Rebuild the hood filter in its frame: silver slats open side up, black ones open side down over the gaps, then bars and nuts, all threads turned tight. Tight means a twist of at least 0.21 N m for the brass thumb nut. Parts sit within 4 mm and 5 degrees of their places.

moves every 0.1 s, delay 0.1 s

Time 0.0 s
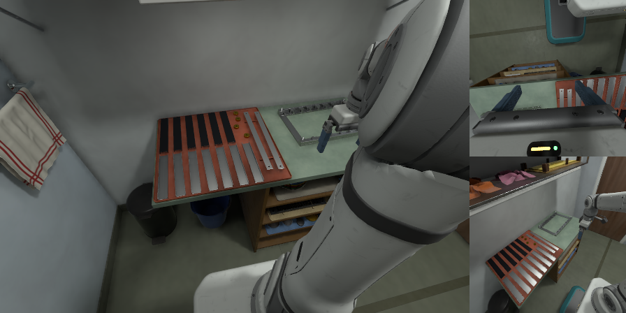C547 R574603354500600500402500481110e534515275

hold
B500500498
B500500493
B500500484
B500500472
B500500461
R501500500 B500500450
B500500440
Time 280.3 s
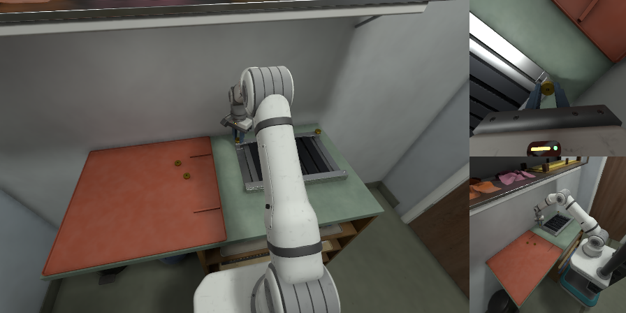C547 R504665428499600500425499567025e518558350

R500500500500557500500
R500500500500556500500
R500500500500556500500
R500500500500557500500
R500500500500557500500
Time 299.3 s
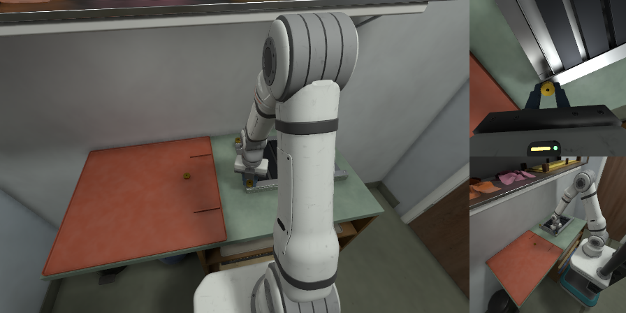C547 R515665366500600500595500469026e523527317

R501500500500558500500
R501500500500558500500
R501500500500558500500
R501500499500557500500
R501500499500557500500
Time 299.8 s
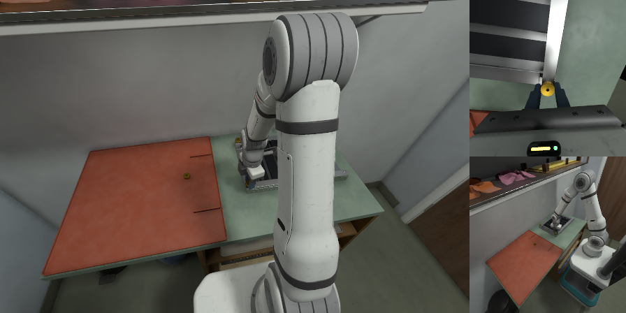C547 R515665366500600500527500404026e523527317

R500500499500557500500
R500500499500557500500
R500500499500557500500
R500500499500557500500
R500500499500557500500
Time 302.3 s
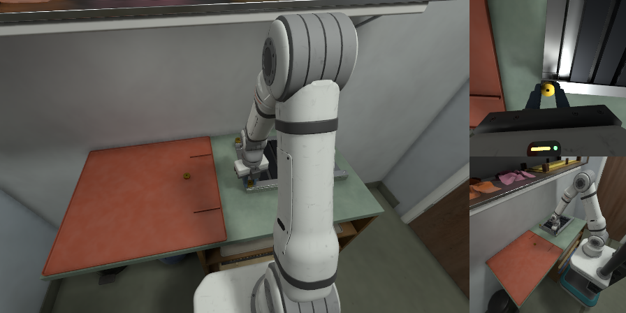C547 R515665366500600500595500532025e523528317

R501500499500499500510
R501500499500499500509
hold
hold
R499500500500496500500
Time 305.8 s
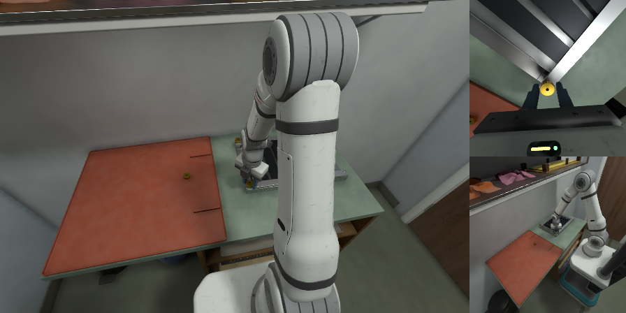C547 R515665366500600500584500445034e523527317

hold
R500499500500500500466
R500500500
hold
hold
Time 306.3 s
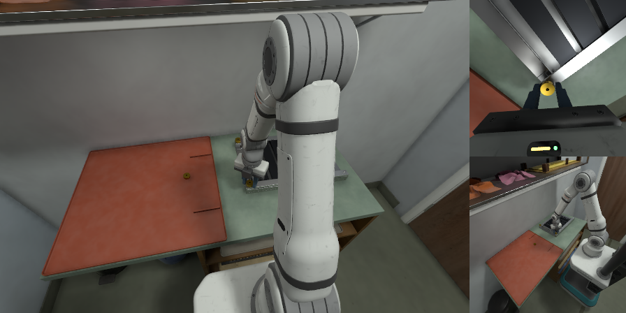C547 R515664366500600500590500456026e523527317

R501500500500504500500
R500500500500522500500
R500500500500542500500
R500500500500554500500
R501500500500556500500
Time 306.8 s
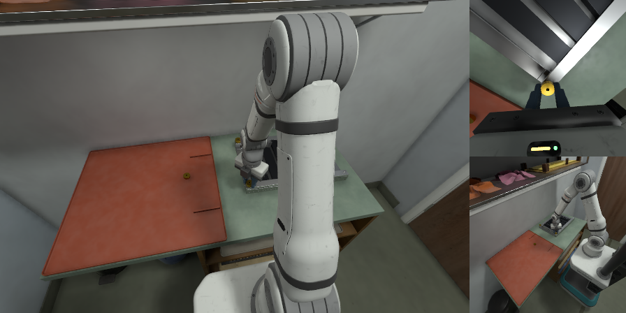C547 R515664366500600500574500433025e523527317

R501500500500557500500
R501500499500557500500
R501500499500557500500
R501500499500556500500
R501500499500556500500
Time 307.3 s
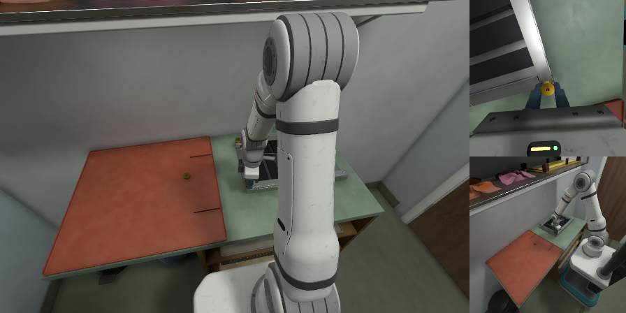C547 R515665366499600500486500401025e524527317

R501500499500557500500
R501500499500557500500
R501500499500557500500
R501500499500556500500
R501500499500556500500
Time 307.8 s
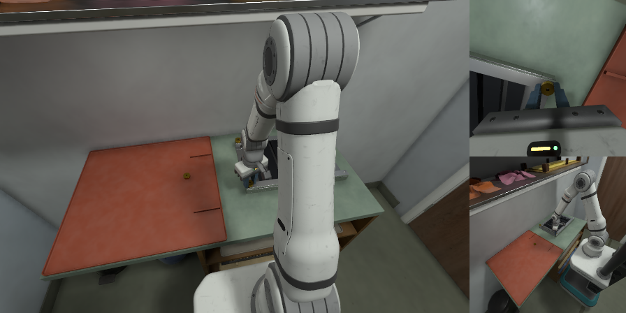C547 R515665366499600500410500457025e524527317

R500500499500557500500
R500500499500557500500
R500500499500557500500
R500500499500557500500
R500500499500557500500
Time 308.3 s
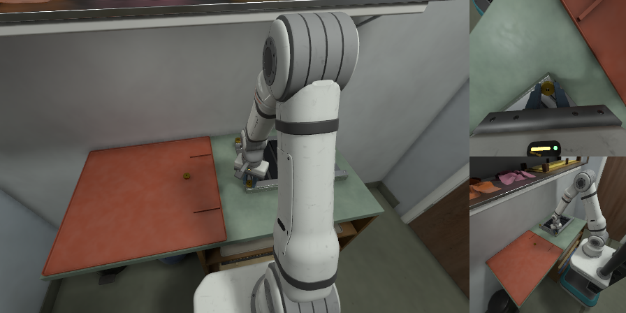C547 R515665366500600500414500551025e523527316

R500500499500556500500
R500500499500556500500
R500500499500557500500
R500500499500557500500
R500500499500557500500
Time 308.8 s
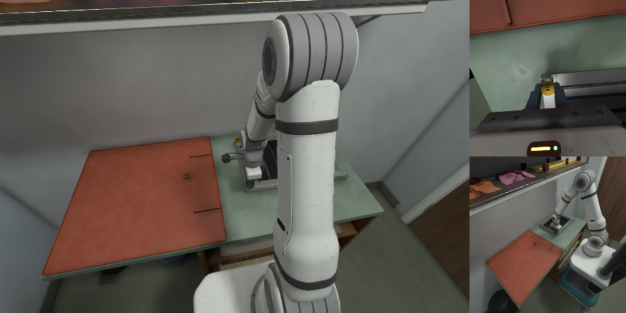C547 R515665366500600500495500600025e523527317

R500500499500557500500
R500500499500557500500
R500500499500556500500
R500500499500553500500
R500500500500535500500
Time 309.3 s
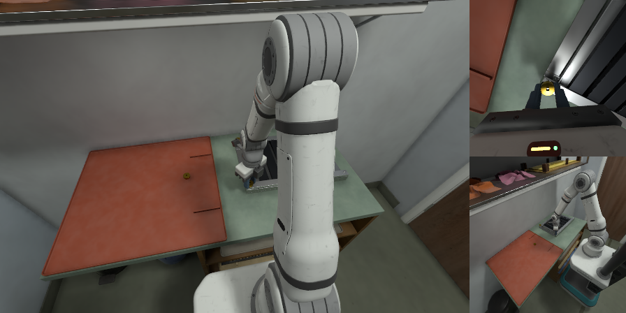C547 R515665366500600500580500560025e523527317

R500500500500515500500
hold
hold
R500500500500500500510
R500500500500500500509
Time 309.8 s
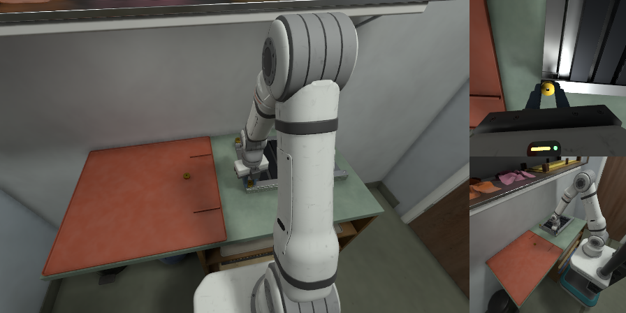C547 R515665366500600500595500532025e523528317

hold
hold
R500500500500496500500
R500500500500478500500
R500500500500458500500
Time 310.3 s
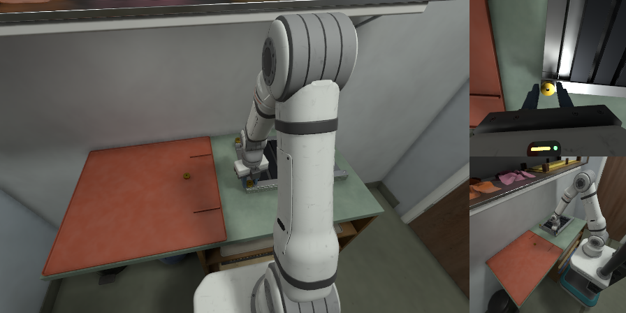C547 R515665366500600500593500536034e523528317

R500500499500446500500
R501500499500443500500
R501499500500443500500
R500499500500444500500
R500500500500444500500
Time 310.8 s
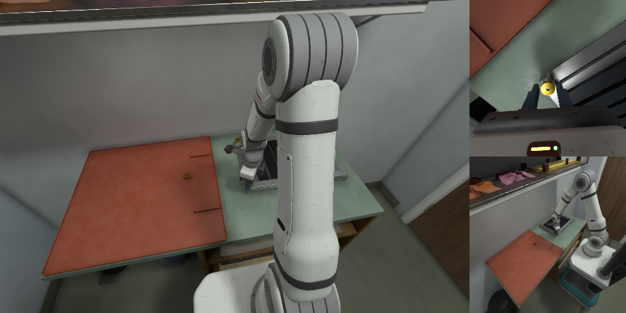C547 R515665366500600500527500596034e523528317

R500500500500443500500
R500500500500443500500
R500500500500443500500
R500500500499444500500
R500500500499444500500
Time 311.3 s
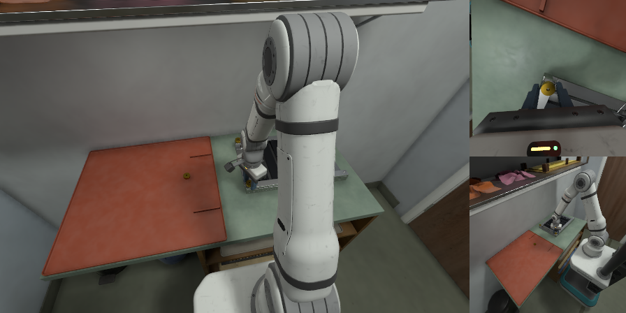C547 R515665366500600501435500576034e523527317

R500500500500443500500
R500500499500443500500
R500499500500443500500
R500499500500444500500
R500500500500444500500
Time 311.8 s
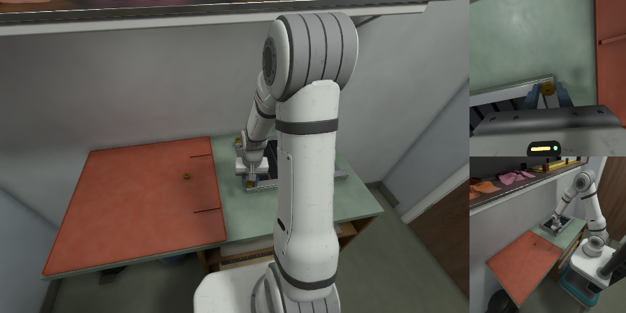C547 R515665366500600500402500478034e523527317

R500500500500443500500
R500500500500443500500
R500500500500443500500
R500500500500443500500
R500500500500443500500
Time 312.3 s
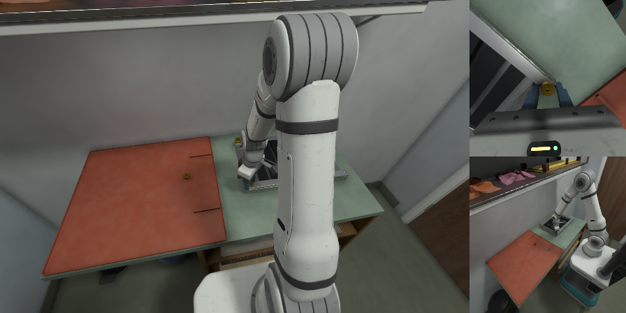C547 R515665366500600500455500411034e523528317

R500500500500444500500
R500499499500444500500
R500499500500443500500
R500500500500443500500
R500500500500444500500
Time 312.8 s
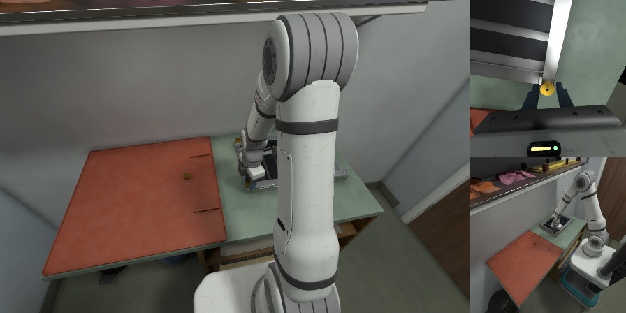C547 R515665366500600500558500418034e523528317

R500500500500447500500
R500500500500465500500
R500500500500485500500
hold
R500499500500500500466
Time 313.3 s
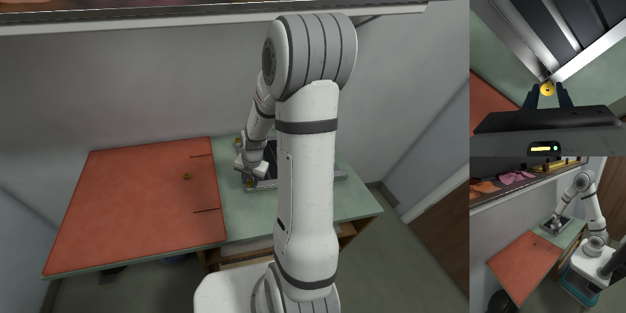C547 R515665366500600500590500457034e523528317

hold
R500500500
hold
hold
hold
R501500500500504500500
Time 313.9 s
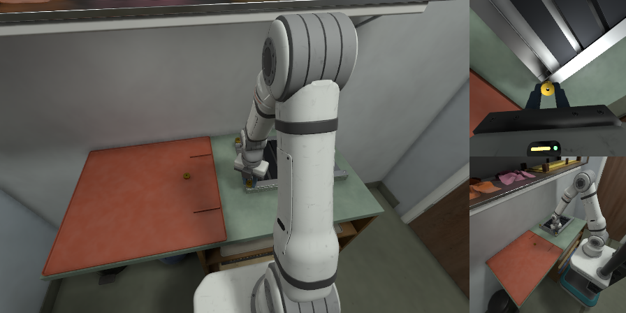C547 R515665366500600500590500457025e523528317

R501500500500522500500
R500500500500542500500
R500500500500554500500
R501500500501557500500
R501500500501557500500
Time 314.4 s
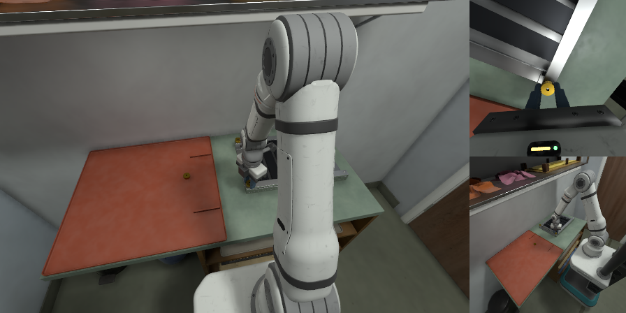C547 R515665366500600500552500415025e523528317

R501500500500557500500
R501500499500557500500
R501500499500557500500
R501500499500557500500
R501500499500556500500
